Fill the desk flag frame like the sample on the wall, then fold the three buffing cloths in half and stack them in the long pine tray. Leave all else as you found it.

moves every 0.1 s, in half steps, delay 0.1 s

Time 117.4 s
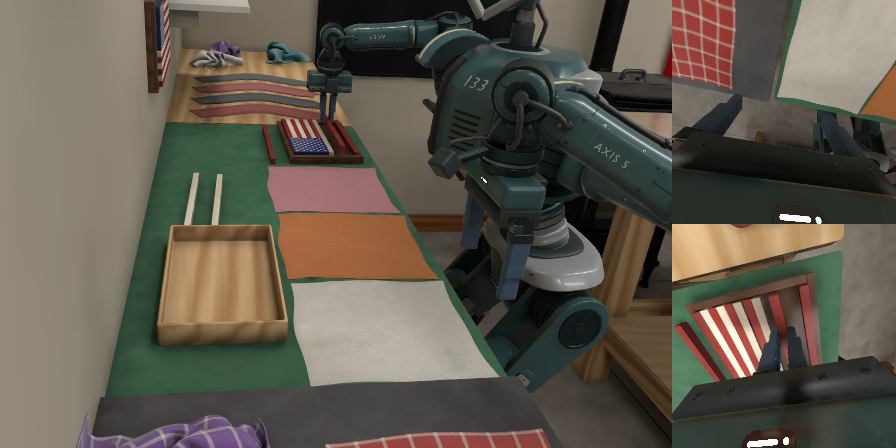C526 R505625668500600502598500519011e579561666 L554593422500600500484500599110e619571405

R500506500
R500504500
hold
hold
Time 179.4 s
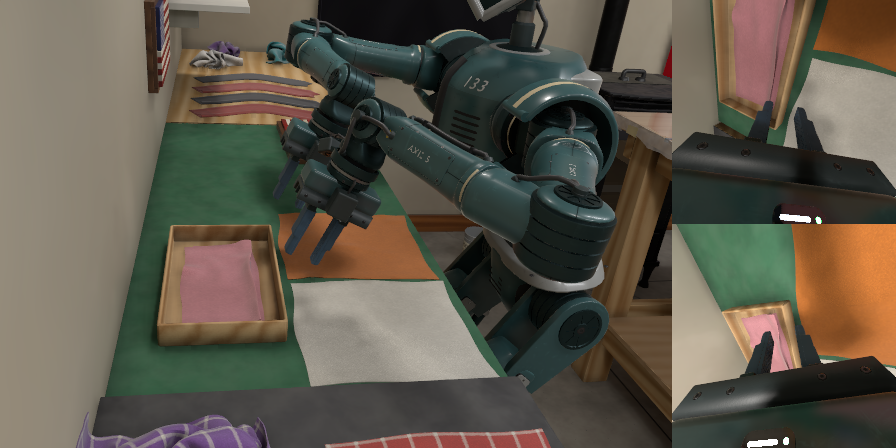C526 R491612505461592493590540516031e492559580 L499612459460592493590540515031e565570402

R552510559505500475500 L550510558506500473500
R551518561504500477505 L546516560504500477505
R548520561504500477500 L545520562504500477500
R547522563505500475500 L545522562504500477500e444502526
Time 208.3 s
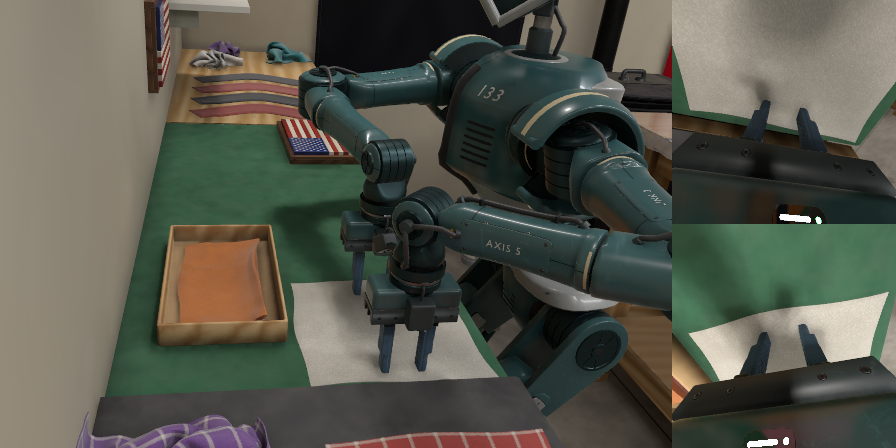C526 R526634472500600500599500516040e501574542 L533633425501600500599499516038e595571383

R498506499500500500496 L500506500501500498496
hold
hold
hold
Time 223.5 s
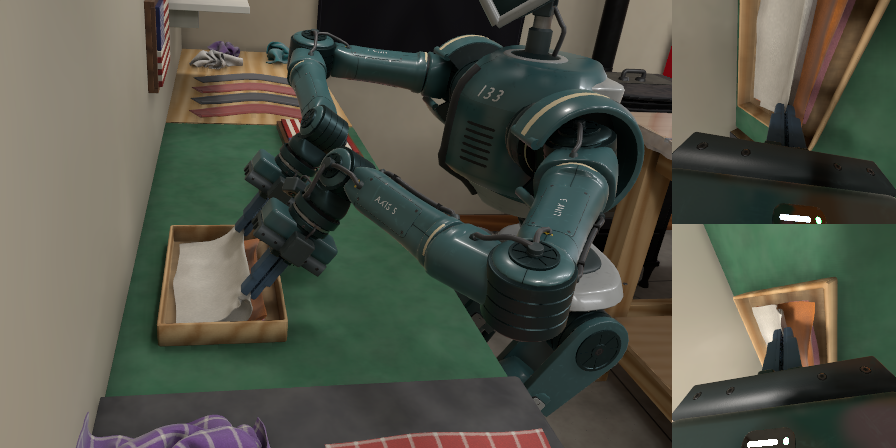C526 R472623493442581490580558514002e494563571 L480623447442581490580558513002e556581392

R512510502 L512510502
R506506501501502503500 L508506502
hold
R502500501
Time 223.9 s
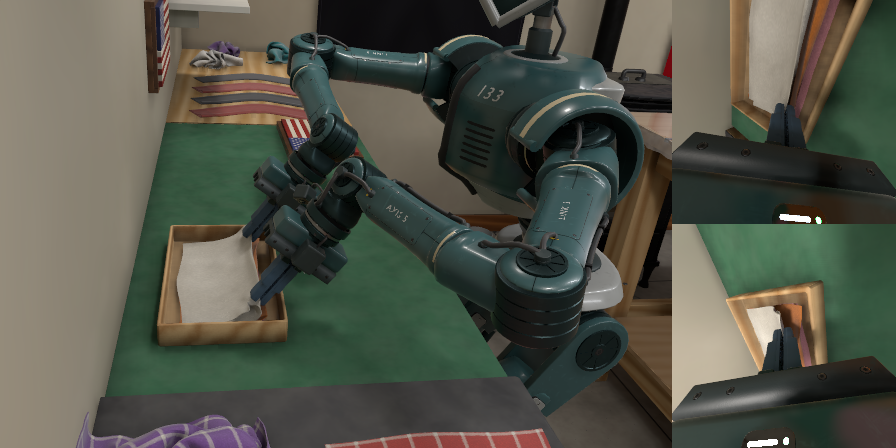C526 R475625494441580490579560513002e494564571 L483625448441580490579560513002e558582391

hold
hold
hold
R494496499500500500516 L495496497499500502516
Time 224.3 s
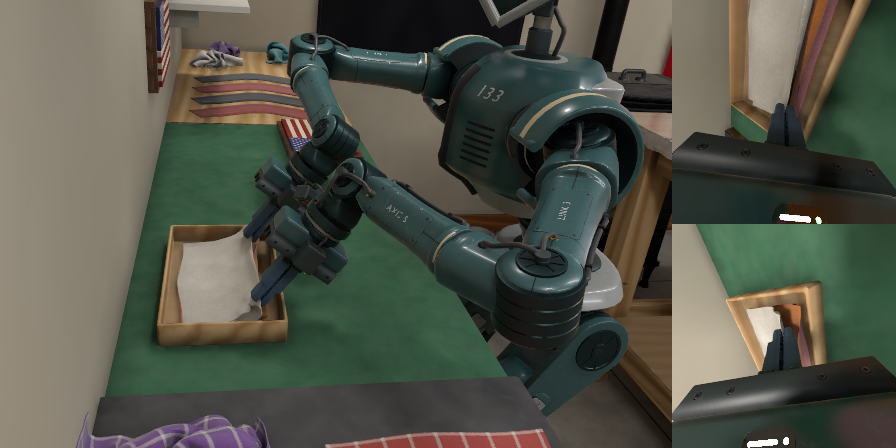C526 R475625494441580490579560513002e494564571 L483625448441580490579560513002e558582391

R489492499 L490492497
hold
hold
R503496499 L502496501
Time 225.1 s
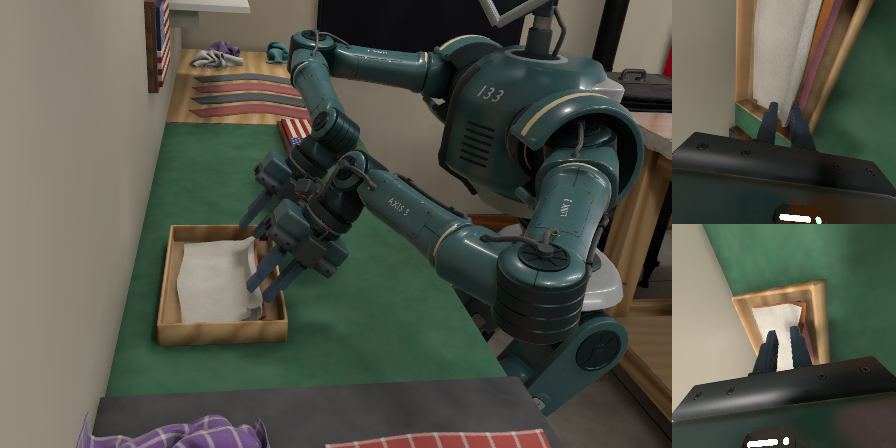C526 R475622494440580490579560513018e494563571 L483621448440580490578561513018e558581391

R520466502 L519466504
R518462501 L519462504
R517466503 L515464502
R512472502 L512472502
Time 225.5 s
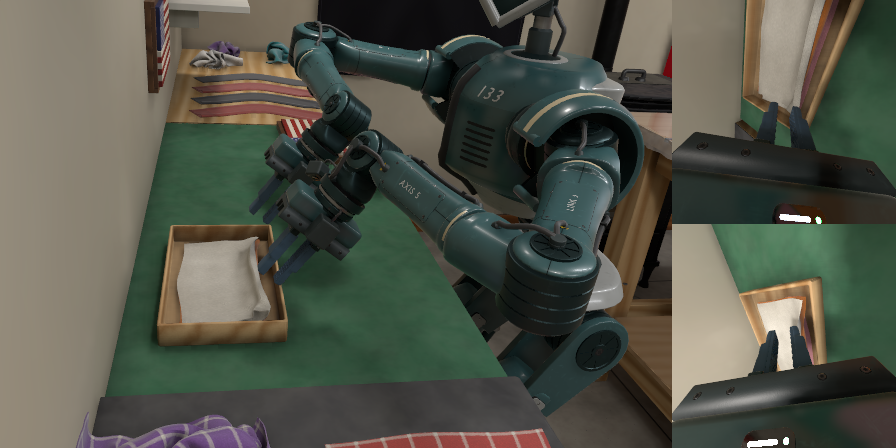C526 R479614494440580490579560513018e494559571 L487614448440579490578561513018e559578390

R508480502 L508480502
hold
R502496501
L500500500
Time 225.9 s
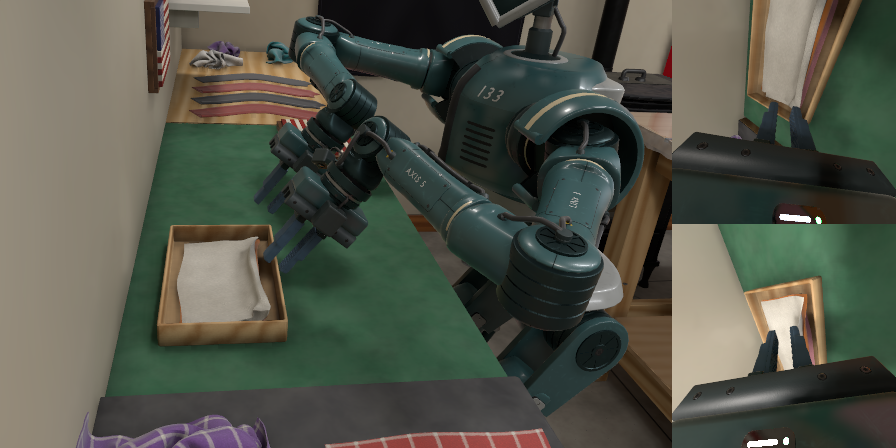C526 R480611494440580490579560513018e495557572 L489611449440580490578561513018e559576390

hold
R500500500500498500504 L501498498501500498504
R503494504499498497500 L505496498502500497500
R509486509501500494511 L511488497501500494512
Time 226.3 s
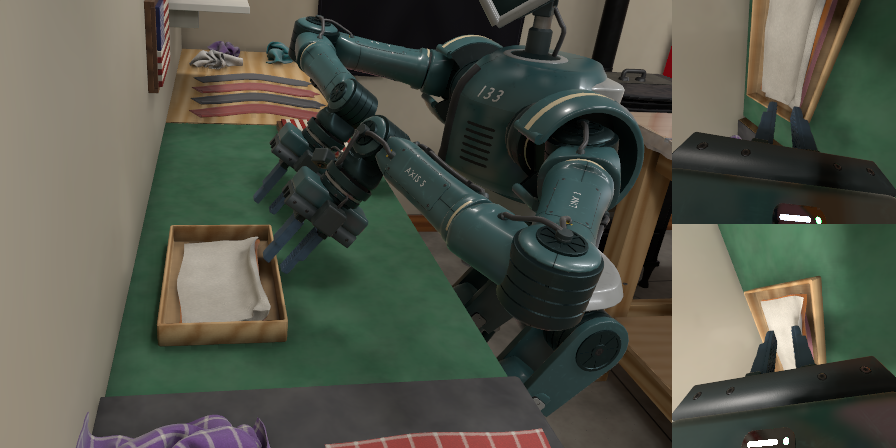C526 R481611495441580490579560514022e495557572 L489610448441580490579560513022e559576390

R517474519502500488500 L520474493502500488500
R526464528504500481517 L529462489504498481517
R532456541505500475500 L539456488504500477500
R537454548504500472521 L546456484503500474522
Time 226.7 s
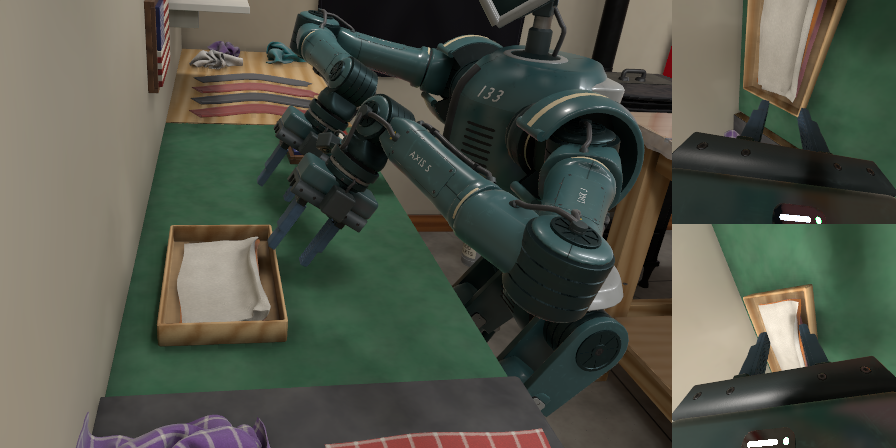C526 R485604499449586492585551515047e495554576 L494604447450586492585551515046e560573389

R538460555503500474500 L547462478505500475500
R536470562504500477522 L549470475504500477522
R534478567505500480500 L550476468503500479500
R533482571505500480523e517494564 L551482467505500480522
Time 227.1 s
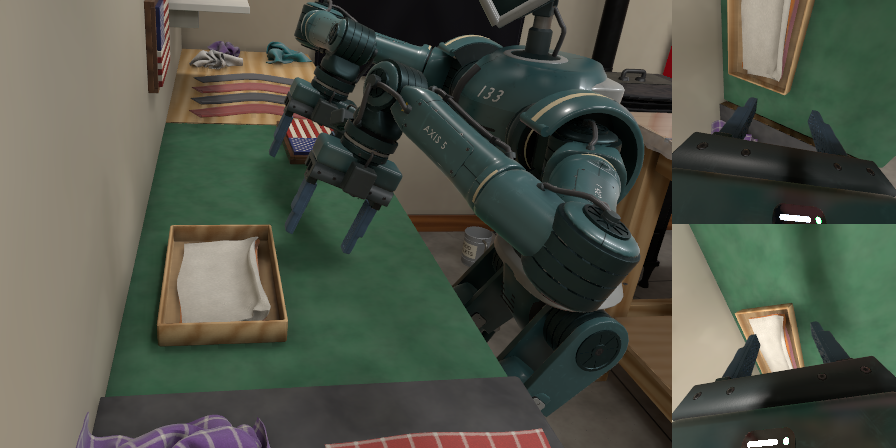C526 R492597511465594494592535516076e497551587 L504597442465594494592535515077e564569387

R534484574505500480500e519496568 L552486465505500480500
R534486574505500480519e522500567 L552486465502500480518
R531488568504500481500 L547486469503500483500
R525490558503500486506 L540488474502500485507
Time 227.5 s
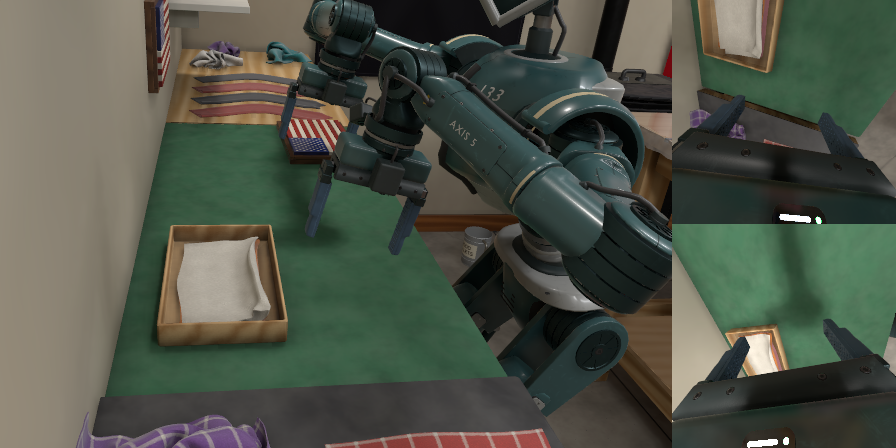C526 R499593527479598496596521517107e501551601 L515593435479598497596522516106e573567385

R519492540502500488500 L529492482502498488500
R511494525 L518496489
R505498512 L507498495500500496500
hold
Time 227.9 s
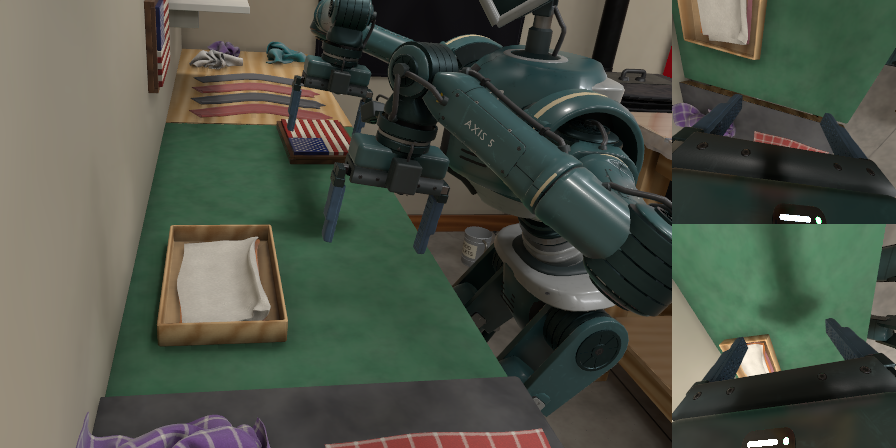C526 R503591534486599497597515517110e504552609 L520592431485599498597515517110e578567384

hold
hold
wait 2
R500500500501500498500
hold
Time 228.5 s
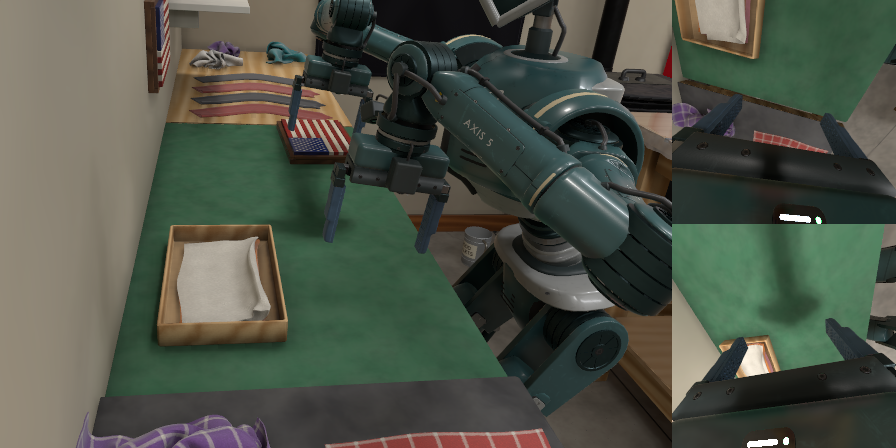C526 R503592535486599497598515517110e505552609 L520592431486599498598514517110e577567384

hold
hold
hold
hold
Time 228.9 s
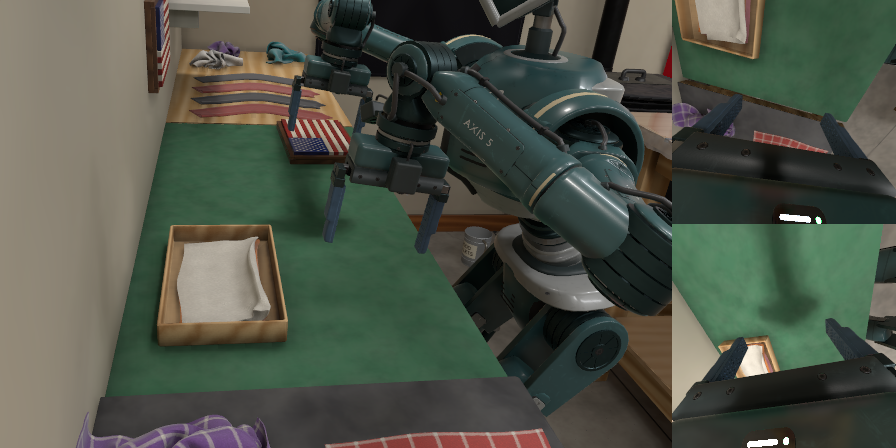C526 R503592535486599498598514517110e504552609 L520592431486599498598514517110e577567384

hold
hold
hold
hold
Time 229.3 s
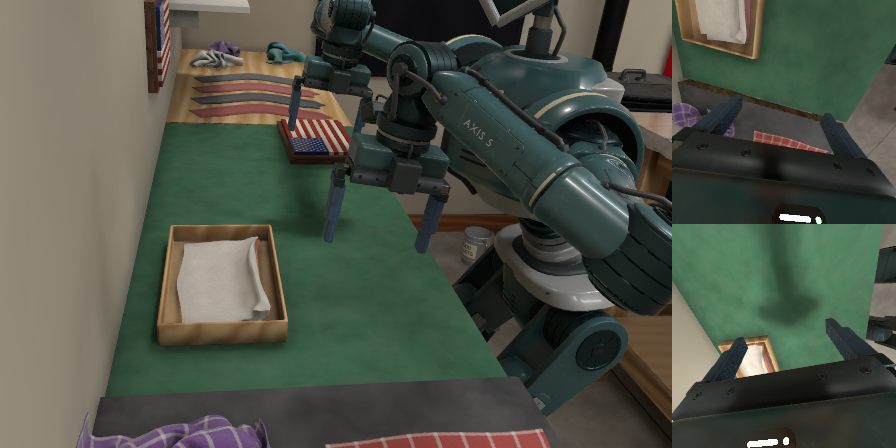C526 R503592535486599498598514517110e504552609 L520592431486599498598514517110e577567384

done
